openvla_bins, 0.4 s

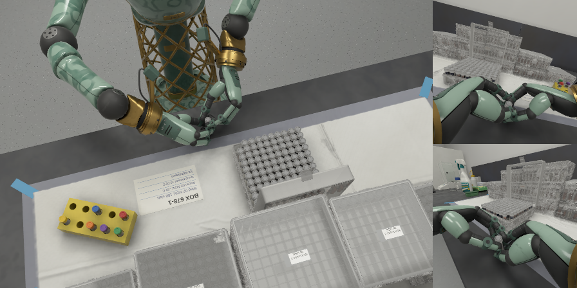R -21 -34 786, 57 -11 81, 63 69 -35, 0, tips 16 33 104, 20 49 107, 4 38 97. L -18 -50 767, -64 72 25, -64 -69 35, 0, tips 16 -31 104, 20 -52 106, 4 -36 95. Camera 705, -2 -44 -90

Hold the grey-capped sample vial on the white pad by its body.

128 128 128 128 128 128 2 126 117 131 128 128 128 128 128 128 128 128 128 128 128 128 5 126 125 128 130 128 127 128 128 128
